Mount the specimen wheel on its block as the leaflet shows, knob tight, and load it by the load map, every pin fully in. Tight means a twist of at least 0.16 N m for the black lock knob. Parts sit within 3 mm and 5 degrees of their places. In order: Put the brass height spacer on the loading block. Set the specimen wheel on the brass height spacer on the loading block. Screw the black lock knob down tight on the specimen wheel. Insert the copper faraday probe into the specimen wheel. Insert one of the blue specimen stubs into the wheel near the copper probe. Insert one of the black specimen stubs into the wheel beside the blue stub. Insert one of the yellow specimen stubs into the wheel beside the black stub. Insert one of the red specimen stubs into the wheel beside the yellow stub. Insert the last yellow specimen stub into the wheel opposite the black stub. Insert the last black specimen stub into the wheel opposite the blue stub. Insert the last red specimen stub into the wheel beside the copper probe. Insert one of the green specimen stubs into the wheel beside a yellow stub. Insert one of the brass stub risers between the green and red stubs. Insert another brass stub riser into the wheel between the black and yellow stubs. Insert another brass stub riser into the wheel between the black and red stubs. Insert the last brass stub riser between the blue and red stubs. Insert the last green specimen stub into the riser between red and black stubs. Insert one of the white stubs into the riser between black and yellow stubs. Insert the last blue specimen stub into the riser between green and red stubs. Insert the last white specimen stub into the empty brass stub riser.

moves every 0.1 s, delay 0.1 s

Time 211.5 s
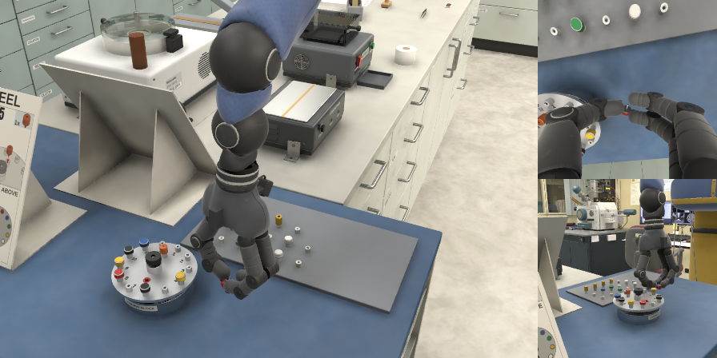C533 R484656412491599491578501438005t500484659i515510660m485513661e544508493

R501513498
R501506500
hold
hold
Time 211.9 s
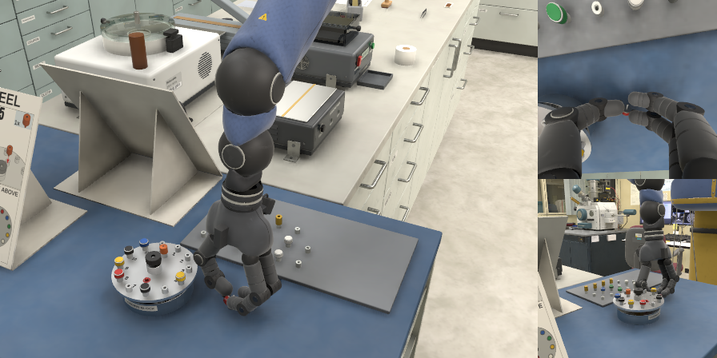C533 R484662412490599490579502439005t500484659i515510660m485513661e544513492

hold
R500500498
R500503498
R501503499
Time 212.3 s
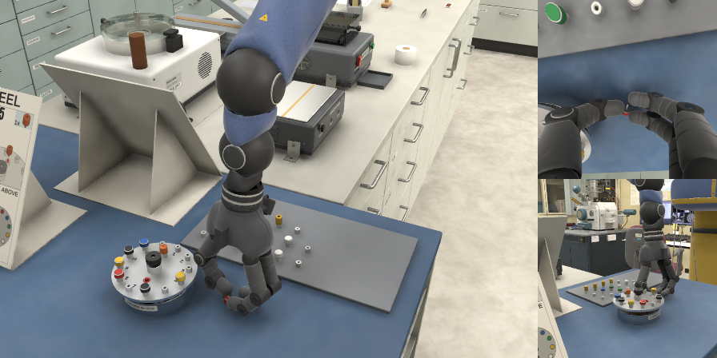C533 R484663412490599489579502439005t500484659i515510660m485513661e544513493

R501501499
R500500499
hold
hold
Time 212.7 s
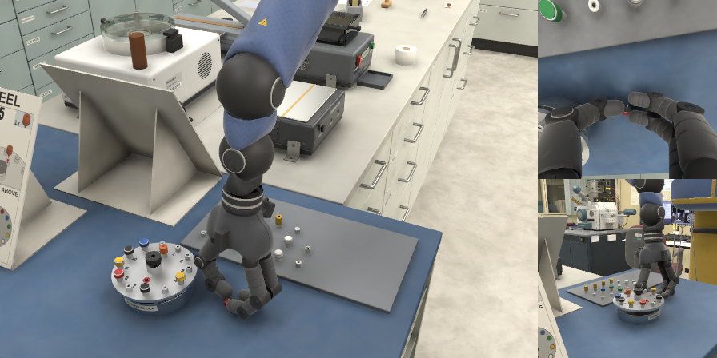C533 R484664412490599489579502439005t500484658i515510660m485513661e544514492

R501499499
hold
hold
Rt500501500
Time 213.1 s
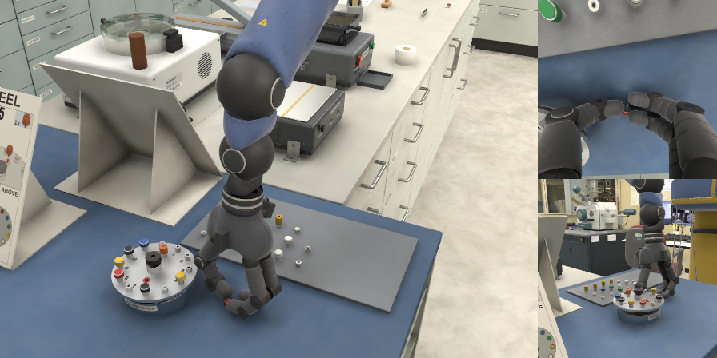C533 R484664412490599489579502439005t500484658i515510660m485513661e544514492

Rt500500499m500499500
Rt500498500i500502500m500502500
Rt500497500i500503500m500503500
Rt500496500i500505500m500505500
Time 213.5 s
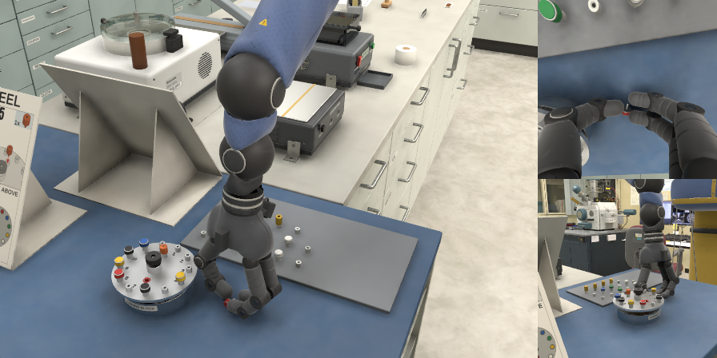C533 R484664412490599489579502439007t500483658i515511660m485514661e544514492

Rt500495500i500509500m500507500
Rt500497500m500505500
hold
hold
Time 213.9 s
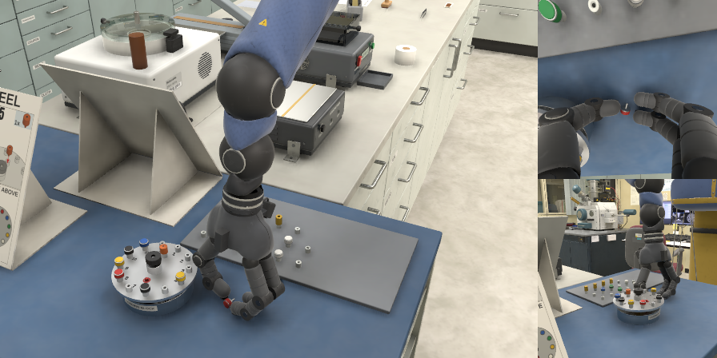C533 R484664412490599489579502439019t500478658i515520660m485520661e544514492

hold
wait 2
R501497499
R501494499
R500491499
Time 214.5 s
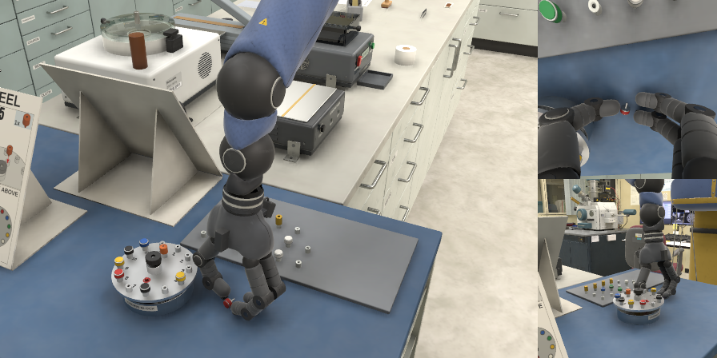C533 R484664412490599489579502439020t500478659i515521660m485521661e544514492

R500489499501501500500
R501489498501503500500
R502490498500507500500
R502492498500513500500
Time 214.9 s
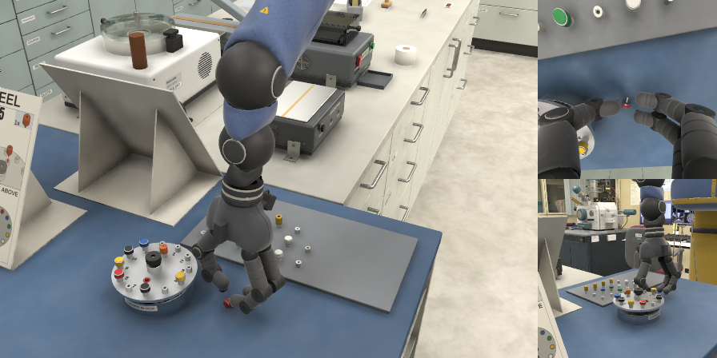C533 R484660412489599490577502437020t500478659i515521660m485521661e544512493

R501494498500518499500
R501497497500524499500e499509498
R501499497501529499500
R501499496501533500500
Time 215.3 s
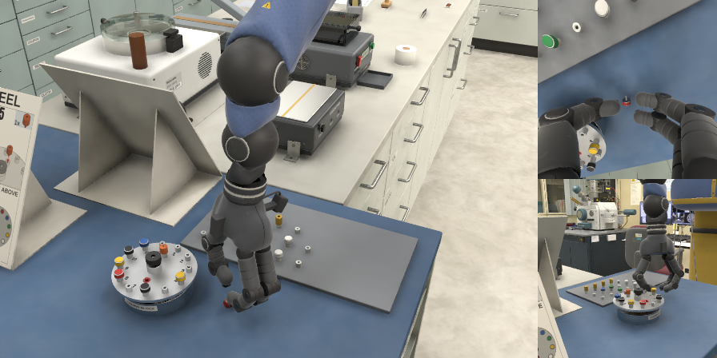C533 R484658412488599493555501417020t500478659i515521660m485521661e544513494

R500499496500535500500
R501500497500535499500e497516492
R500499497500535499500
R500499496500536499500
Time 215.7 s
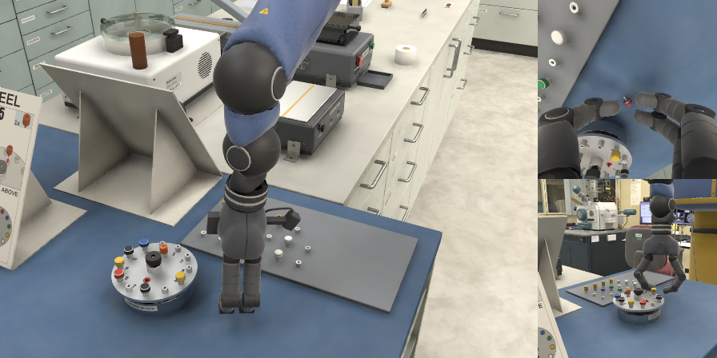C533 R484658411487599500508501400020t500478659i515521660m485521661e544519492

R501500496501536499500e496517488
R499499497501536500500e496514488
R499499496500535500500
R499500497500535500500
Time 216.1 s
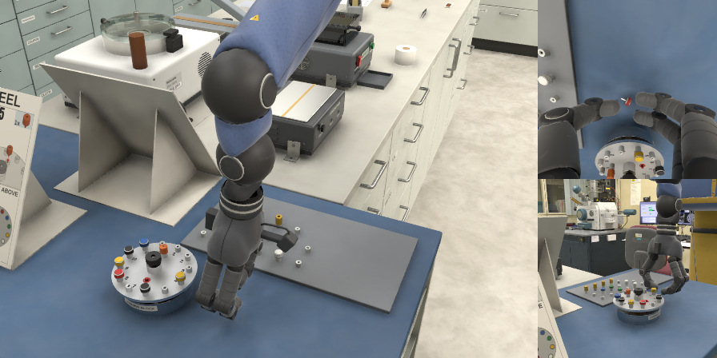C533 R484658410489599506456501410020t500478659i515521660m485521661e543525489

R499499497500535500500e497514489
R499500497500536500500e496509488
R498499498500536500500e494499486
R498499498500535500500e494499486
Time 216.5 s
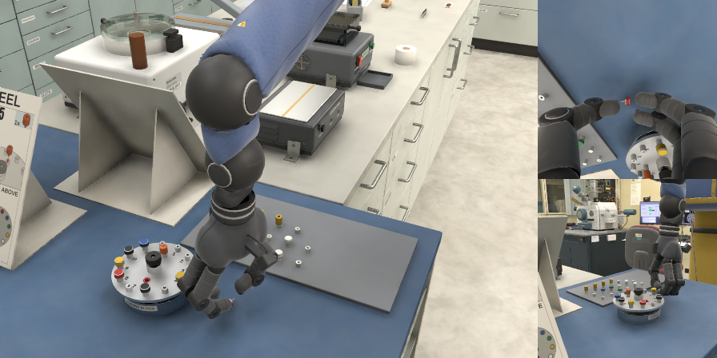C533 R483659409494599509417500444020t500478659i515521660m485521661e542530485

R497498498500535500500e495497488
R498499499499533500500e496497491
R498499500500532500500
R498499501500531500500m500501500e500509496
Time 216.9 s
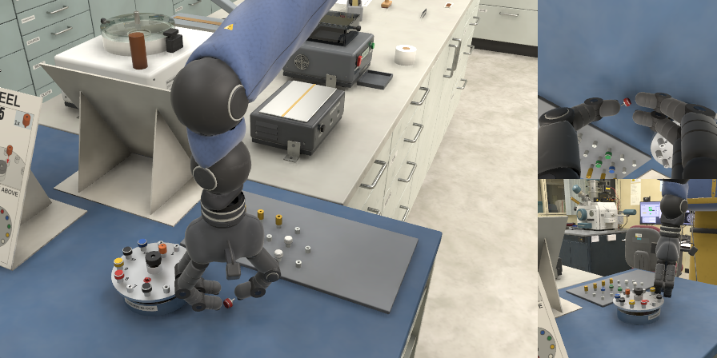C533 R483658408499599510400500490019t500478659i515521660m485519660e540529480

R497501503499529500500m500503500
R496501503499525499500m500504500
R498501500499521499500m500504501
R499500500500516500500
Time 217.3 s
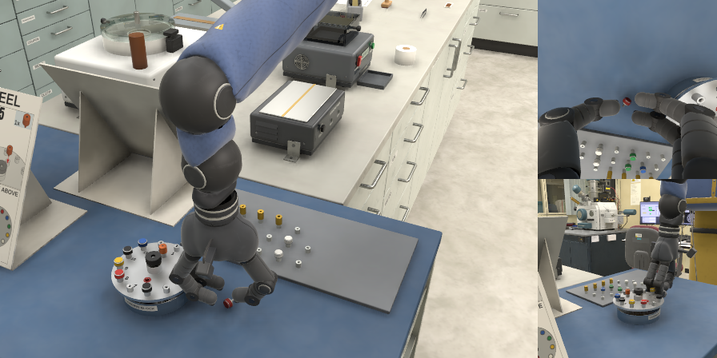C533 R482658409502600510404499529019t500478658i515519660m485518659e540532480

R499501503500511499500m500504502
R500501504499506499500i500503501
hold
Ri500504501
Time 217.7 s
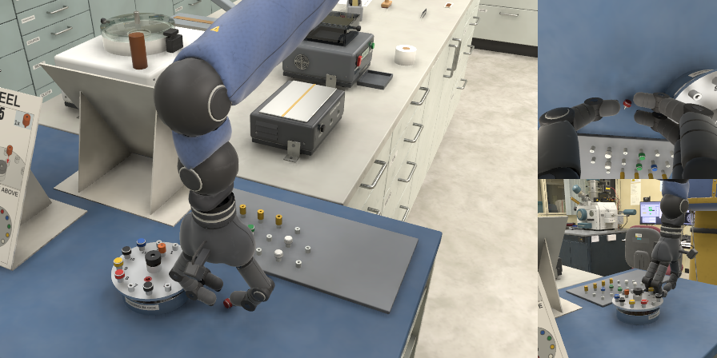C533 R481658408503599510408498540020t500478659i515518659m485522661e540534479

Ri500505502
R500500503m500501500
Ri500505502m500499500
hold
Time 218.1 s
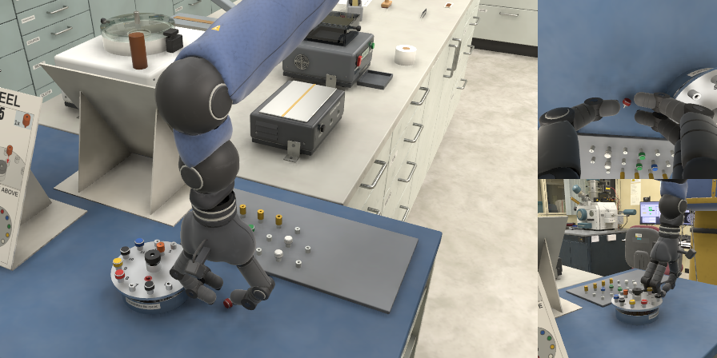C533 R481658409503599510408498540020t500478659i515519660m485522661e540534480

hold
Ri500505501
Rm500499499
Ri500505501
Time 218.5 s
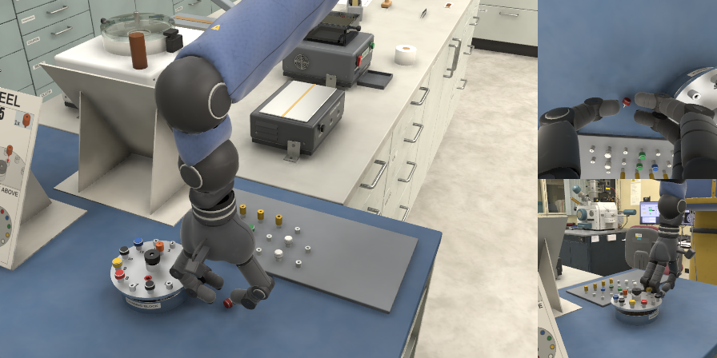C533 R481658409503600509409499541020t500478659i515520660m485521661e540534480

hold
hold
hold
R503499499
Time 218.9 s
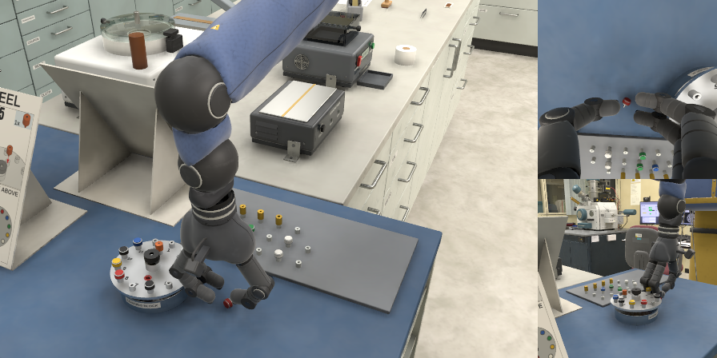C533 R481658409503600509409499541020t500478659i515521660m485521660e541534480

R505499497
R508498496500498500500i500503501
R510497495500494501500i500499500e500497502
R509496495500488503500i500497499e500493504
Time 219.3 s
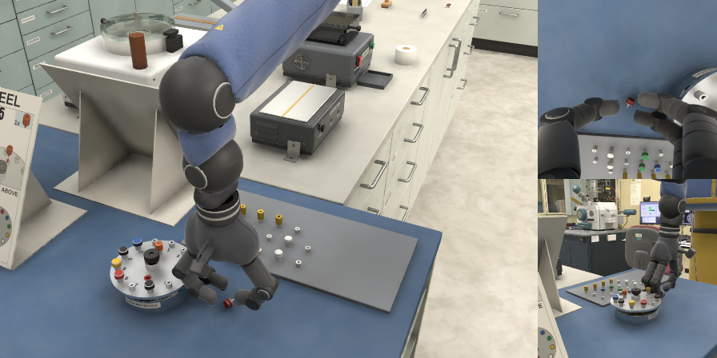C533 R484658408503600509408499539022t500478658i515524661m485521660e541535481

R506496496500484504500
R502497498500481505500
R500499500500480505500i500499500
R498500500500479505500i500499500
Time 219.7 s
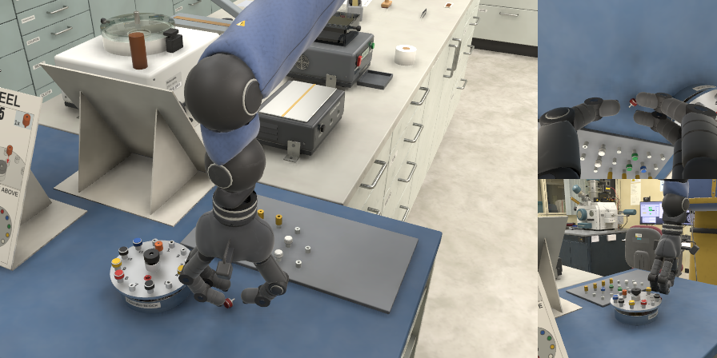C533 R485657408494599509402493516021t500478659i515522660m485521660e541531484

R497500500500479505500e504494511
R496501501500481505500
R496502500500484505500
R497503500500488503500
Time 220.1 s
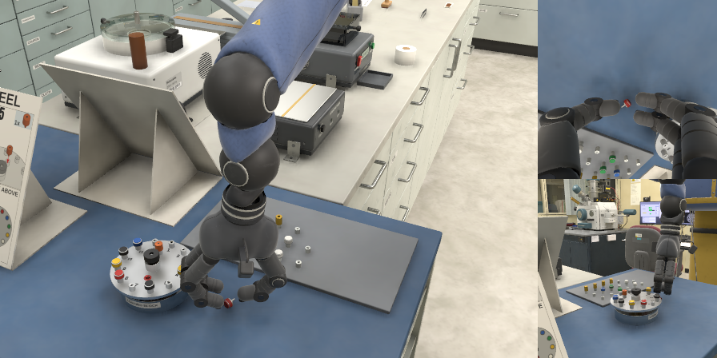C533 R483659408484599506402485484020t500478659i515521660m485521660e543528489

R498503500500493502500
R498505500499497501500
R499507499e500504499
R500507499500500500500e499503497
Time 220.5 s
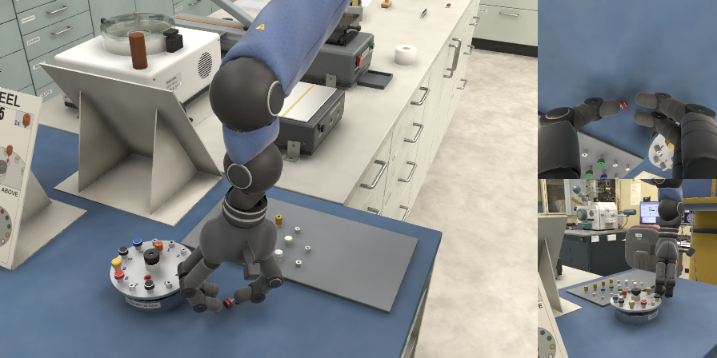C533 R482661408482598504404484478020t500478659i515521660m485521660e544529490

R501505499e500506498
R501504499e501506500
R501503499
hold
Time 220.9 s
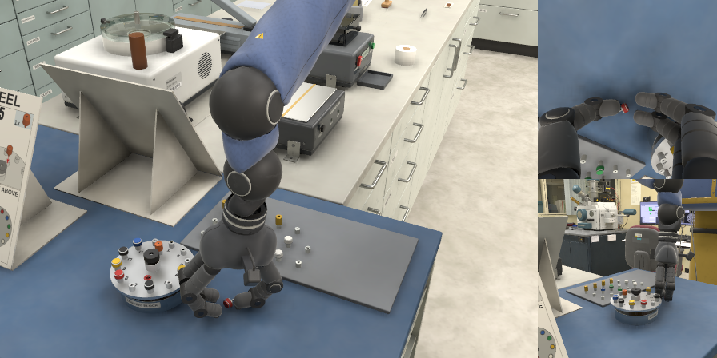C533 R482663409482598504404484478020t500478659i515521660m485521660e544530489

R501501499
hold
hold
hold
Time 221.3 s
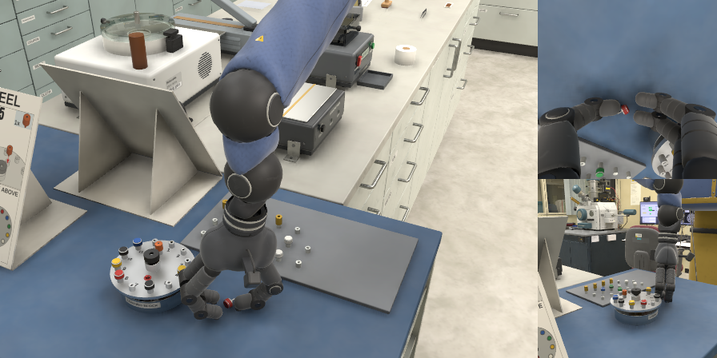C533 R482664409482598504404484478020t500478659i515521660m485521660e544531489

R501498498t500505500i500495500m500495500
R502498498
Ri500495500
Rt500503500i500495500m500495500
Rt500503500i500495500m500495500
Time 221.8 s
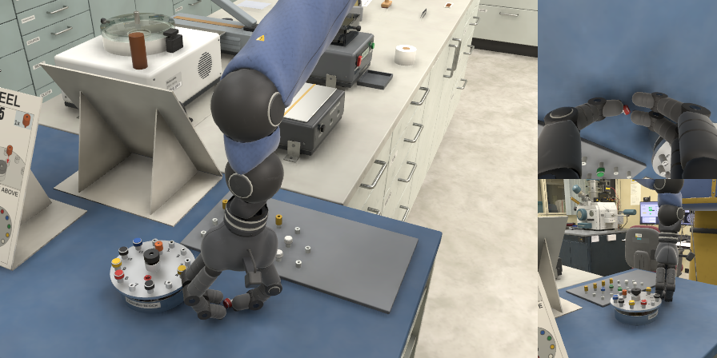C533 R482664408482598504404484478011t500483659i515516660m485516660e544531489

Rt500503500i500495500m500495500
Rt500499500i500495500m500501500
Ri500495500m500501500
Rt500501498i500500499m500499499
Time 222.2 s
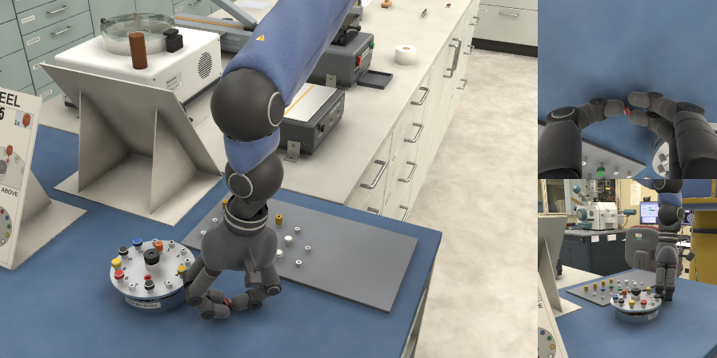C533 R482664408482598504404484478005t500484659i515510660m485513660e544531489

Rt500502499m500498499
R501499498
R503498497500499500500m500498500
R506498495500497500500
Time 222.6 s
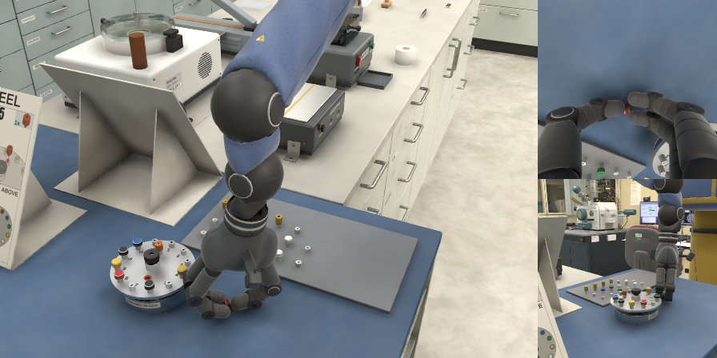C533 R482664408482598504404484478004t500485658i515510659m485513660e544531489

R508498494500492500500
R509498494500487500500
R508498495500485500500
R508499495500484500500t500501500e501494504
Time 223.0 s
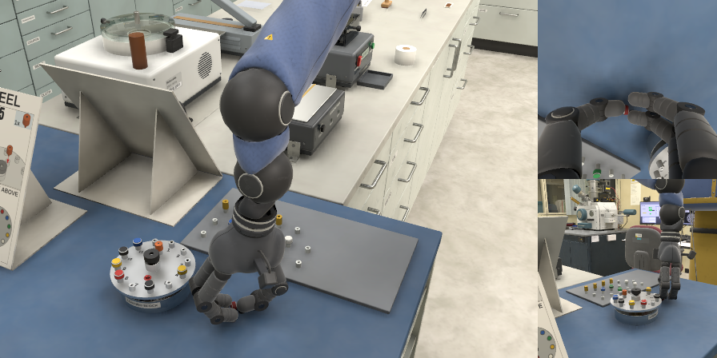C533 R485663406482598502408484465003t500485658i515510659m485511660e544530490

R507499495500484500500
R507498495500484500500i500499500
R508499495500484500500
R508499495500484500500m500499500
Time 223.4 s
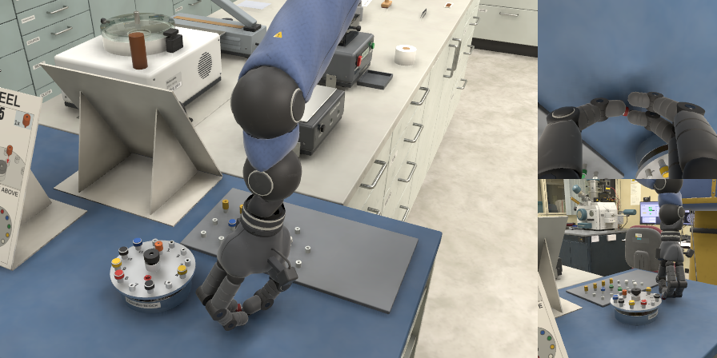C533 R488663404482598498419484444002t500486658i515510659m485511660e544527492

R507499494500483500500e501494504
R507499494500484500500t500503501i500498501m500497501e500493502
R507500495500488500500t500505501i500497501m500496501
R507500495500492500500m500496500
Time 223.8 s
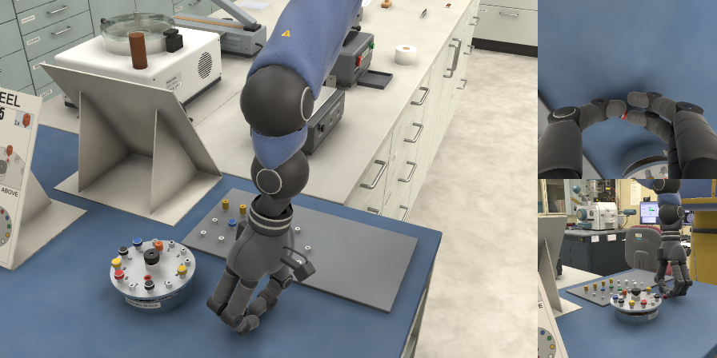C533 R491664402482598494434484427000t500487659i515509660m485510660e545524493

Rt500501499m500498499
R502499498t500501499i500498499m500498499
hold
hold
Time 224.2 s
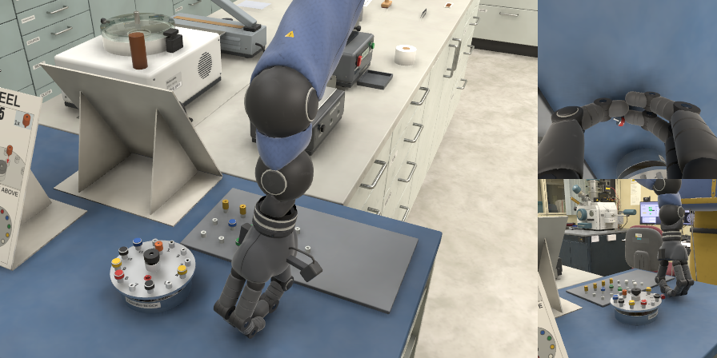C533 R492664402483598493437483424000t500490658i515506660m485506660e545524493

hold
hold
hold
hold
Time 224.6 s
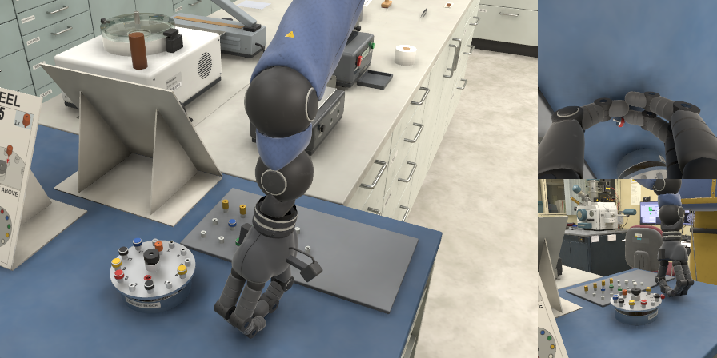C533 R492664402483598493437483424000t500491658i515506660m485506660e545524493

hold
hold
hold
hold
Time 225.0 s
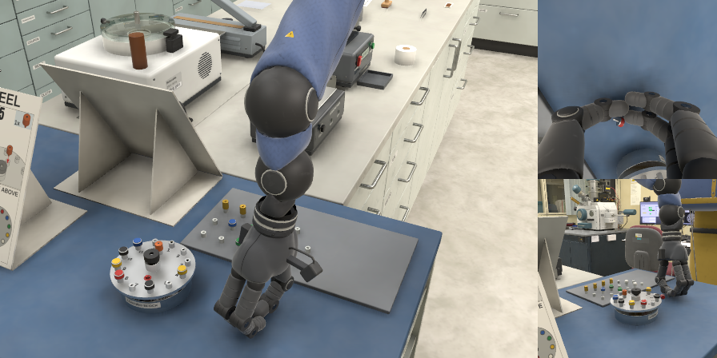C533 R492664402483598493437483424000t500491658i515506660m485506660e545524493

hold
hold
R501497499t500499500i500501500m500501500
R501494499t500495500i500507500m500506500
R500491499t500489500i500512500m500512500
